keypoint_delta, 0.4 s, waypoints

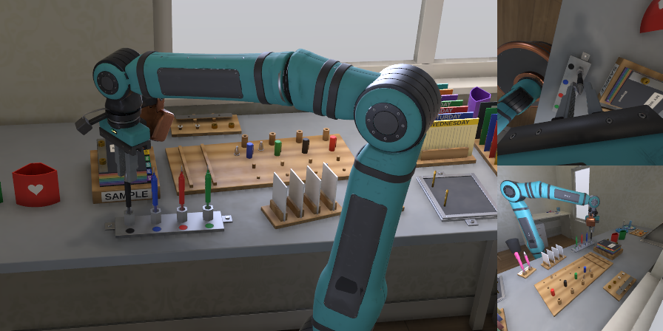R -221 913 1446, 1 100 0, -69 1 72, 20. Camera 1047, 2 52 85, 100 -3 0

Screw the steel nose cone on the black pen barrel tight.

R500500501512500537489500461
